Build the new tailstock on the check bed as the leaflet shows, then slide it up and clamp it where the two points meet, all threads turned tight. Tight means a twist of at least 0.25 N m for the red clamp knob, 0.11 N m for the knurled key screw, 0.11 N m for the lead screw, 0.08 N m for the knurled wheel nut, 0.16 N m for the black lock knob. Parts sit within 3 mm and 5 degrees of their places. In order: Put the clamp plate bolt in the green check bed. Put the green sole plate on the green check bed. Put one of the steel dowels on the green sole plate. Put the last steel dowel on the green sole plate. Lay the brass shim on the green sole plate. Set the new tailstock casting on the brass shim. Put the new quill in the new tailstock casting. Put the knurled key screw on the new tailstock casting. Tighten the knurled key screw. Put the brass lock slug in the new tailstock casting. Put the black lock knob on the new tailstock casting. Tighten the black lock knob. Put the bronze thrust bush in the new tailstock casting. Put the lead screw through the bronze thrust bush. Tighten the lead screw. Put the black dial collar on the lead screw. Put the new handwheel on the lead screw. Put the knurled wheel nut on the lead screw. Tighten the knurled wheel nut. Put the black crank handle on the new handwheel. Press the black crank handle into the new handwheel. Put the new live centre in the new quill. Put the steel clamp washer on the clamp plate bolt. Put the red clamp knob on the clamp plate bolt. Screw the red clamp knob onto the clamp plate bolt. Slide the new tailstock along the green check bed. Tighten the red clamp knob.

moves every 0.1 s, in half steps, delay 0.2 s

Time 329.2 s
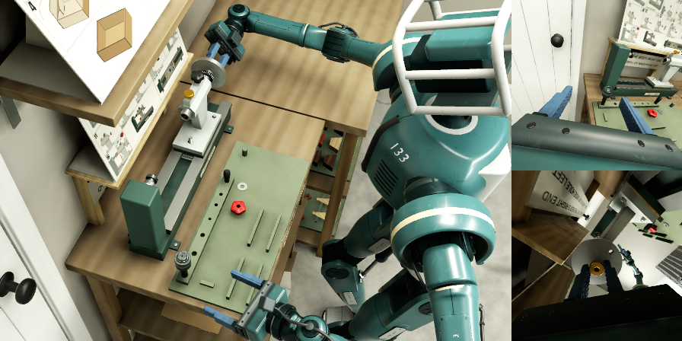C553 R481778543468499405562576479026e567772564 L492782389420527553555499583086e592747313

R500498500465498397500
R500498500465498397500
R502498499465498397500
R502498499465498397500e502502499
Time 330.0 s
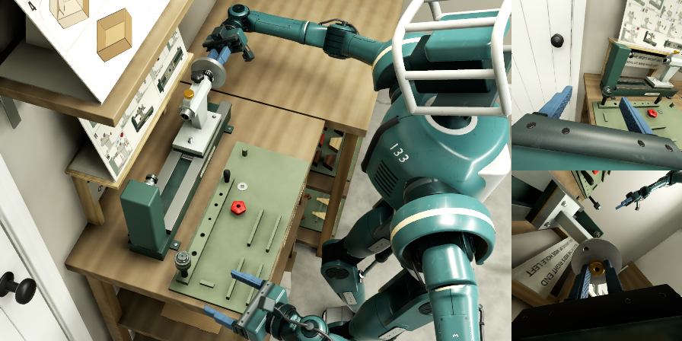C553 R481778543468499405576440475026e568770565 L492782389420527553555499583086e592747313

R500500500465498397500
R500500500464500396500e501504497
R500500500464500396500
R500500500462498396500e499500498
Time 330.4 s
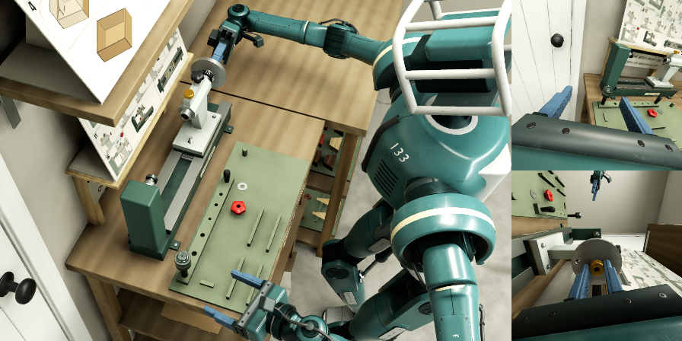C553 R481778543468500405509400497026e567770565 L492782389420527553555499583086e592747313

R500500500465498397500
R500500500465500397500e502504499
R500500500465500397500
R500500500464498396500e498502496
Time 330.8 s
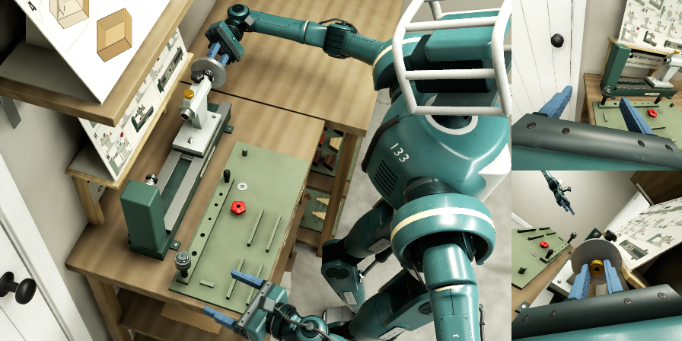C553 R481778543468499405436426522026e567770565 L492782389420527553555499583086e592747313

R500500500464498396500
R500500500465500397500e502502499
R502500499465498397500
R502500499464498396500e500500500
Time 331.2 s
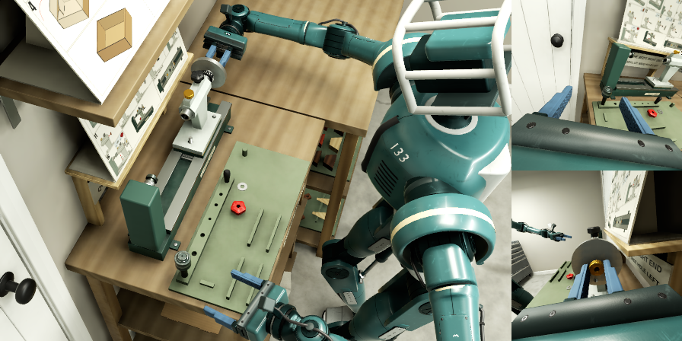C553 R481778543468499405405501532026e567770565 L492782389420527553555499583086e592747313

R502500499464498396500
R502500499468498405500
R502500499480498441500
R502500499493498479500
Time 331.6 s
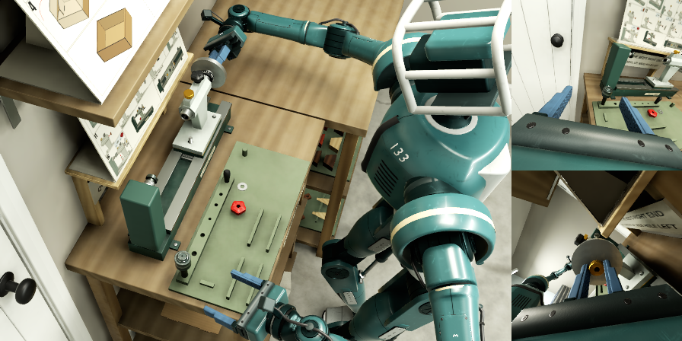C553 R481778543468499405437574521026e568770566 L492782389420527553555499583086e592747313

hold
hold
R502500499514500542510
R502500499528500582508
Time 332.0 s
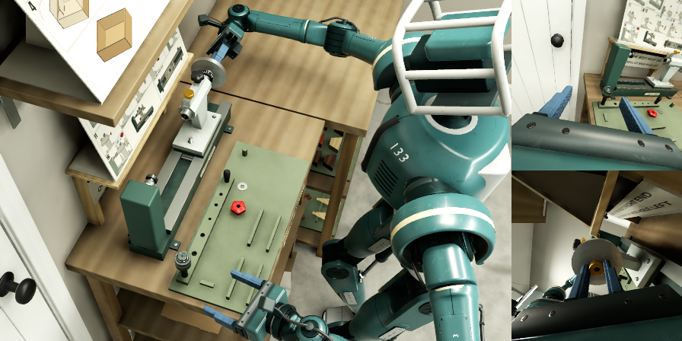C553 R481778543468499405451586516026e568769566 L492782389420527553555499583086e592747313

R500500500532500595500
R500500500533500597500
R500500500533500597500
R500500500533500597500
